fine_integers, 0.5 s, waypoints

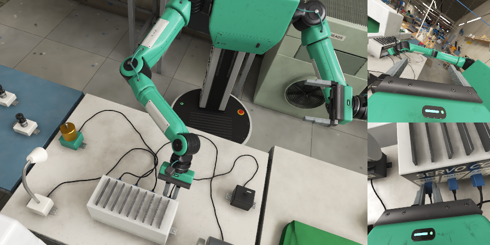R 838 -227 60, 61 -14 -78, -22 -98 0, 19. L 587 151 374, -6 -100 -8, -94 3 35, 110. Camera 1195 -249 993, -59 4 -80, -9 99 11
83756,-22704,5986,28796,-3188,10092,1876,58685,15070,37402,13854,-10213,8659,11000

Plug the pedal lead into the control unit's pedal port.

83255,-22650,6757,28803,-3190,10058,3097,58560,15065,37437,13848,-10224,8667,11000
